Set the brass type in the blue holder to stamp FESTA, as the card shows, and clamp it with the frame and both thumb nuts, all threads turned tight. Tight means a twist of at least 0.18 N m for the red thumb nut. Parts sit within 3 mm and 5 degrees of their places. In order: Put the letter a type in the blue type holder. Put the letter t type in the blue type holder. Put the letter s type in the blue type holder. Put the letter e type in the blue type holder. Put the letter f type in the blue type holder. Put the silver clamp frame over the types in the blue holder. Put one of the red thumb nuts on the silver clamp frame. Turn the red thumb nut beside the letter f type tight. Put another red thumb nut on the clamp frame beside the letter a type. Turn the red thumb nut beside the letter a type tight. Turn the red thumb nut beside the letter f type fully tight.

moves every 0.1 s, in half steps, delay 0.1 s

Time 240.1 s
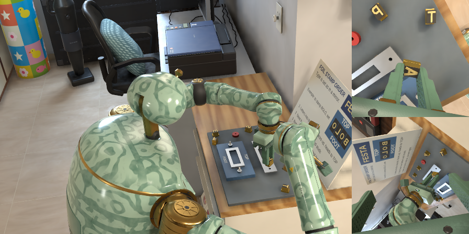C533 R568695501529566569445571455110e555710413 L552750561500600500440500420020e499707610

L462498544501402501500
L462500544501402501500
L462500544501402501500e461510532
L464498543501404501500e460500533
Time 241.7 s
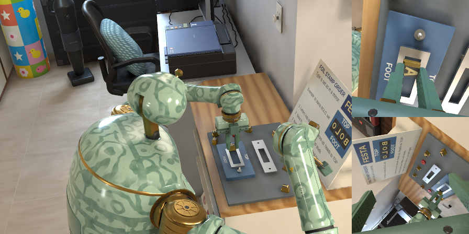C533 R568696501530567569445570455110e555710413 L526759593500600500599500512020e464717631

hold
L501506499503502500500
L503514497506502497500
L501514499
L500510500
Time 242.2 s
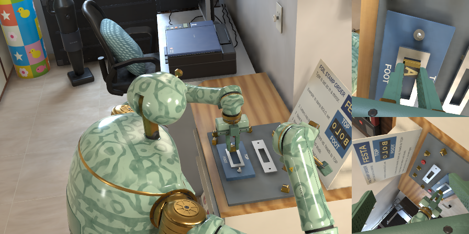C533 R568695501530567569445571455110e555710413 L527761593501600502599499511020e464718630

L499508501
L499508501
hold
L499500501
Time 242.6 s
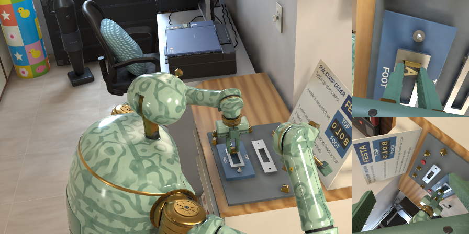C533 R568695501530567569445571455110e555710413 L527763593501600502599498511020e464719630

L499500501
hold
hold
L499500501500500500510
hold
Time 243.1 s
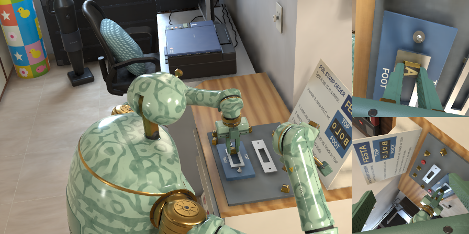C533 R568695501530566569445571455110e555710413 L527763594501600502599498511020e464719630

hold
hold
L500480497
L502448496
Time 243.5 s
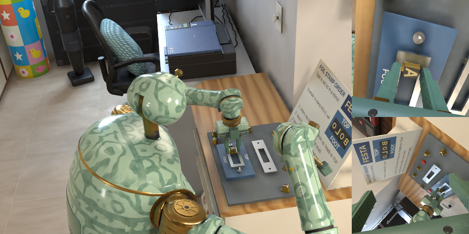C533 R568695501530567569445571455110e555710413 L527763594501600502599499511030e464719630

L515434481500506500500
L534442454499514501500
L551462432499520501500
L560482421499524501500e586478459
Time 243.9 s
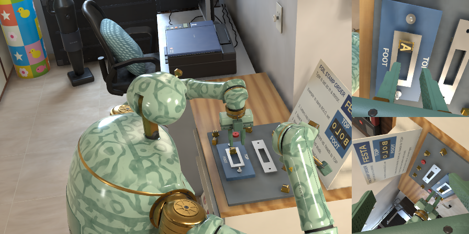C533 R568695501530567569445571455110e555710413 L531751587501600502600499505030e471714629

L563496415499526501503e585480452
L563500415499528499500
L563500415499528499500
L564500414499528499500
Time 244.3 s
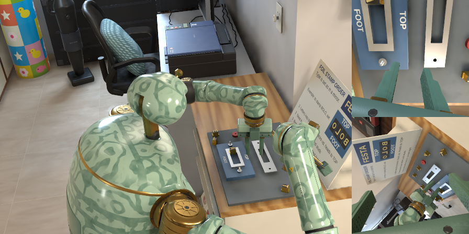C533 R568695501530567568445570455110e556710413 L545750569500600501599500485033e489710619

L564500414499528499500
L564500414497528500500
L558512422497524500503
L550534433497520497500
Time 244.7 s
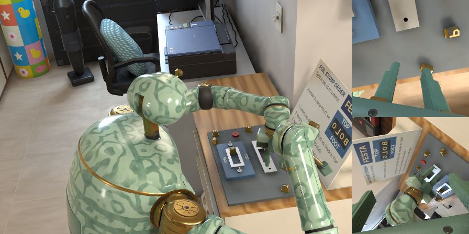C533 R568695501530567568445570455110e556710413 L558750551499600501594501465034e504707603

L534550454497514497500
L516554479
L503542494
hold
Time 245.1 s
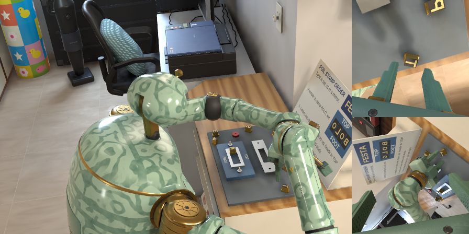C533 R568695501530567569445570455110e556710413 L564760543499600500590500457036e510712592

L499504501501500499500
hold
hold
L499506499
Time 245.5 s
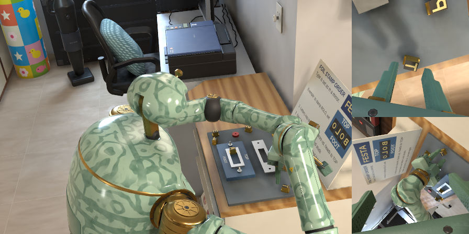C533 R568695501530566569445571455110e555710413 L564761543500600500590500457036e510713592

L499514499500502500500
L499518499
L497520500
L497518500
